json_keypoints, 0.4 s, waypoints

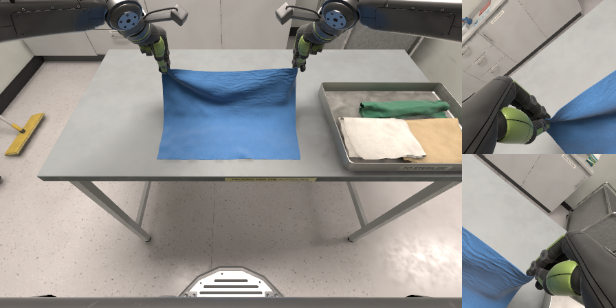R 634 -182 970, 1 1 -100, 100 0 1, 0, tips 15 56 119, 24 47 125, 5 38 120, -10 43 56, -22 42 51. L 635 181 966, 0 0 -100, -100 0 0, 0, tips 17 -43 124, 22 -51 126, 6 -45 124, -10 -43 56, -22 -42 51. Base. Head 0 55. Camera 97 0 1329, 57 0 -82, 0 -100 0
{"right": {"points": [632.9, -182.8, 1090.1, 624.3, -182.1, 970.0, 644.3, -182.1, 970.2], "thumb": [15.2, 55.6, 119.2], "index": [23.9, 47.4, 124.6], "middle": [5.0, 38.0, 119.9], "ring": [-10.1, 43.5, 55.6], "little": [-22.0, 42.0, 50.6]}, "left": {"points": [634.7, 181.5, 1086.2, 625.2, 181.5, 966.2, 645.2, 181.4, 966.3], "thumb": [16.9, -43.1, 124.3], "index": [22.4, -51.2, 125.9], "middle": [6.4, -44.7, 124.4], "ring": [-10.3, -43.4, 55.9], "little": [-22.1, -41.8, 50.9]}, "base": [0.0, 0.0, 0.000], "head": [0.000, 0.958]}

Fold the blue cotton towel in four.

{"right": {"points": [644.0, -183.1, 1085.6, 636.0, -182.3, 965.5, 656.0, -182.3, 965.8], "thumb": [18.0, 68.7, 111.6], "index": [19.9, 36.7, 119.3], "middle": [4.3, 34.0, 117.5], "ring": [-10.2, 43.7, 55.5], "little": [-21.6, 42.0, 50.6]}, "left": {"points": [646.1, 181.1, 1081.6, 637.2, 181.3, 961.5, 657.2, 181.2, 961.7], "thumb": [18.4, -71.6, 109.9], "index": [19.4, -35.1, 118.7], "middle": [3.8, -32.8, 116.4], "ring": [-10.8, -43.7, 55.3], "little": [-21.4, -41.0, 51.2]}, "base": [-0.1, 0.0, 0.000]}
